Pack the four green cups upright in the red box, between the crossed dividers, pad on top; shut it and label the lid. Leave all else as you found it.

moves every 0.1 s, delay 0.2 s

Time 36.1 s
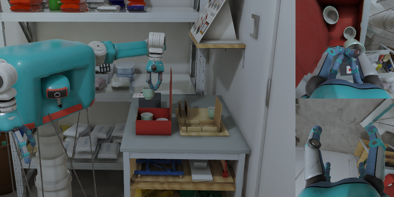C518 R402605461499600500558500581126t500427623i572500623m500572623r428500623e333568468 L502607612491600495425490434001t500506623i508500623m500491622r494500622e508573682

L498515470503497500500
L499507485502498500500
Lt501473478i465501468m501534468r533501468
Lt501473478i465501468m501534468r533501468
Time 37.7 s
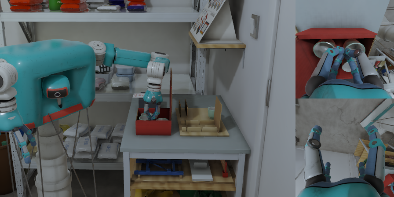C518 R402605461499600500558500581126t500427623i572500623m500572623r428500623e332567469 L500633596490599500429493430001t500506623i508500623m500491622r494500622e510586668

L499499501t500502500i502500500m500498500r498500500
Lt500502499i502500499m500498499r498500499
Lr499500499
Lt500503499i502500499m500498499r497500499
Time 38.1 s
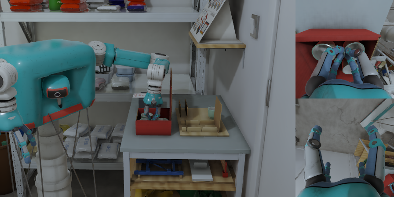C518 R402605461499600500558500581126t500427623i572500623m500572623r428500623e332567469 L500634596490599500429493430005t500508624i510500623m500489623r492500623e510586668

Lt500506500i505500500m500495500r494500500
L499498500t500507500i506500500m500494501r493500500
Lt500505501i504500501m500496501r495500501
Lt500504501i504500501m500497501r495500501
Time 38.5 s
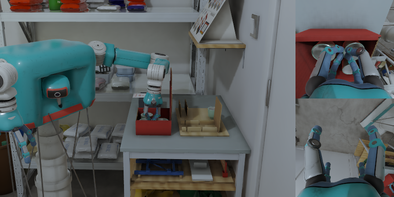C518 R402605461499600500558500581126t500427623i572500623m500572623r428500623e332567469 L500634596490599500429493430013t500512623i514500622m500486622r488500622e510586668

L498498501i502500501
Lt500502500i501500500
L498498501
L498499500
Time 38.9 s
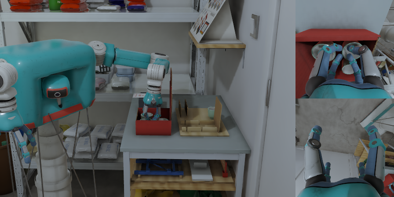C518 R402605461499600500558500581126t500427623i572500623m500572623r428500623e332567469 L499634596490599500429493430021t500517624i518500623m500483623r483500623e510586668

L498499500
hold
hold
hold
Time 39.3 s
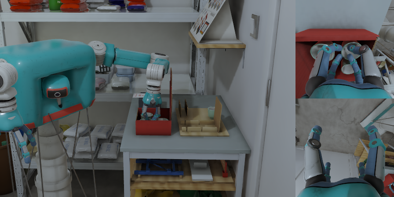C518 R402605461499600500558500581126t500427623i572500623m500572623r428500623e332567469 L499634596490599500429493430022t500518623i518500623m500482623r482500623e510586668

L499489501
L499478503
L500468513499504499500
L500463525498508499500
L501461537497511499500
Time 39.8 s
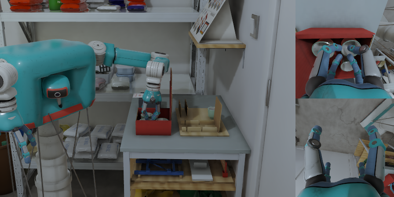C518 R402605461499600500558500581126t500427623i572500623m500572623r428500623e332567469 L499628597490599500429493430023t500518623i518500623m500482623r482500623e510582670

L503460545497514498500
L506461548498517495500
L510462547499518493500t500501500i501500500m500499500r499500500
L515464546502519490500
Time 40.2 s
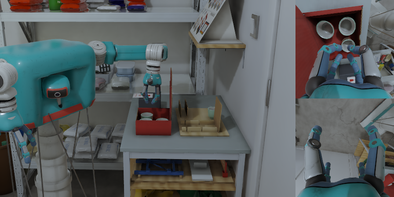C518 R402605461499600500558500581126t500427623i572500623m500572623r428500623e332567469 L500614611492600497419492442023t500518623i518500623m500482623r482500623e507573684

L521467546505520488500
L529473544508520486500
L536479541510518485500i501500500m500499500r499500500
L543487537512513485500
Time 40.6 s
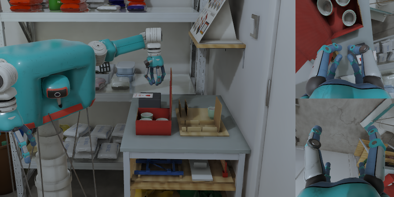C518 R402605461499600500558500581126t500427623i572500623m500572623r428500623e332567469 L508597633508600501405508471024t500519623i519500623m500481623r482500623e494557705

L548494533512507485500
L551502528510499484500
L552509524507493482500t500501500r499500500
L552518517504489481500
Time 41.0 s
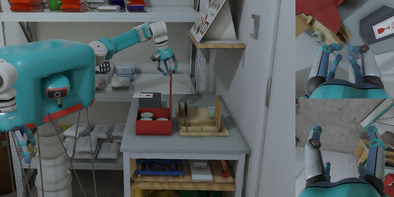C518 R402605461499600500558500581126t500427623i572500623m500572623r428500623e332567469 L528593649530594514406532489025t500519623i519500623m500481623r481500623e489553710

L551526510502487481500
L546536500499488483500
L540542491497489488500t500501500i501500500m500499500
L533545480494489496500
